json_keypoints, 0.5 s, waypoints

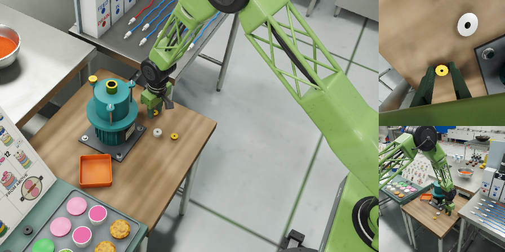R 846 -155 4, -1 0 -100, 22 98 0, 33. Base. Camera 417 723 1190, 19 -59 -78, -88 -45 12
{"arm": {"points": [846.2, -155.3, 124.0, 839.8, -181.1, 4.0, 851.2, -129.3, 4.0]}, "base": [0.0, 0.0, 0.000]}

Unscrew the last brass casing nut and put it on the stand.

{"arm": {"points": [854.8, -146.6, 289.7, 833.7, -165.5, 169.8, 874.2, -126.7, 169.7]}, "base": [0.0, -0.1, 0.000]}
